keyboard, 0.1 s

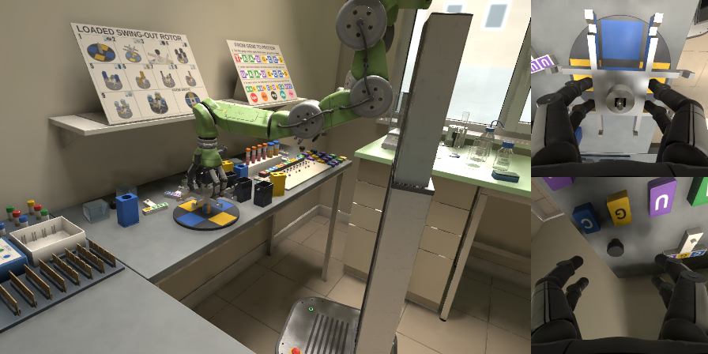R 257 445 1832, -37 83 43, -76 0 -65, 101, tips 18 -59 147, 18 58 147, -18 58 147, -18 -58 147. L -163 437 994, 0 100 -1, 83 0 -56, 75, tips 18 47 146, 18 -44 146, -18 -45 147, -18 46 147. Base. Camera 527, 2 35 94, 100 -7 0

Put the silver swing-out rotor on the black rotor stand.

R> a1 f1 x14 thumb 0 1 0 index 0 -3 0 middle 0 -3 0 ring 0 3 0 L> r4 z10 thumb 0 5 0 index 0 -7 0 middle 0 -6 0 ring 0 5 0
